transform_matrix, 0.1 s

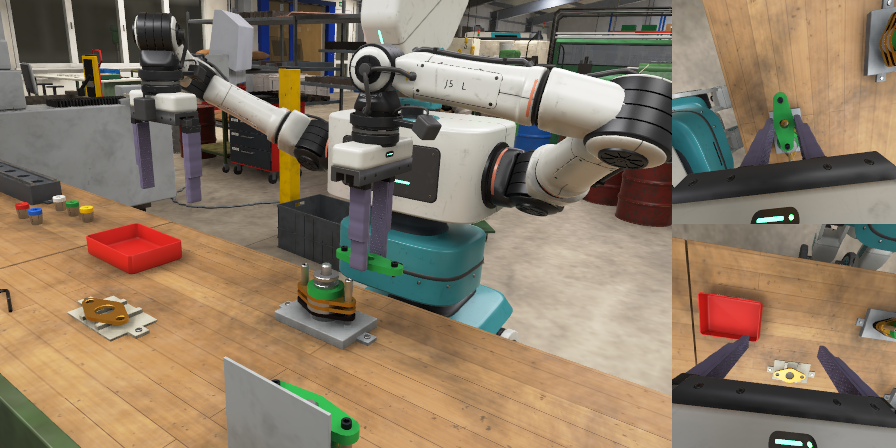R 400 -291 177, 0 0 -100, 1 100 0, 128. L 348 105 137, 0 -1 -100, 100 0 0, 37. Base. Camera 934 496 418, -75 -58 -32, -62 79 2
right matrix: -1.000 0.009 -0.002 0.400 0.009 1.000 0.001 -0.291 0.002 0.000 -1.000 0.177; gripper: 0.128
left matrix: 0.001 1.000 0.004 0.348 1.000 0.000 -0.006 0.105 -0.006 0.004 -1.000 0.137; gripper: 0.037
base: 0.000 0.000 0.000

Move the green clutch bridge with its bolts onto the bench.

right matrix: -1.000 0.009 -0.001 0.400 0.009 1.000 0.000 -0.291 0.001 0.000 -1.000 0.177
left matrix: 0.001 1.000 0.002 0.349 1.000 -0.001 0.002 0.157 0.002 0.002 -1.000 0.133; gripper: 0.000
